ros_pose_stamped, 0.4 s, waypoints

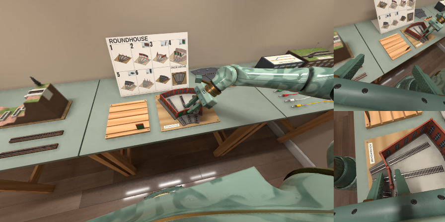R 445 -210 59, 4 61 -79, 100 -6 0, 26. L 337 348 324, 54 -54 -64, -71 -70 -1, 110. Base. Camera 143 -19 475, 59 -16 -79, -25 -97 0
right_pose: {position: {x: 0.4447, y: -0.2102, z: 0.0587}, orientation: {x: -0.688, y: -0.648, z: -0.238, w: 0.221}}
right_gripper: {position: 0.0257}
left_pose: {position: {x: 0.3371, y: 0.3475, z: 0.3235}, orientation: {x: 0.835, y: -0.352, z: 0.393, w: 0.161}}
left_gripper: {position: 0.1100}
base: {forward: 0.0000, left: 0.0000, turn_left: 0.000}

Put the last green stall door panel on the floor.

right_pose: {position: {x: 0.4407, y: -0.1955, z: 0.1067}, orientation: {x: -0.689, y: -0.648, z: -0.238, w: 0.221}}
left_pose: {position: {x: 0.3370, y: 0.3474, z: 0.3236}, orientation: {x: 0.834, y: -0.352, z: 0.393, w: 0.161}}
base: {forward: -0.0001, left: 0.0000, turn_left: 0.000}
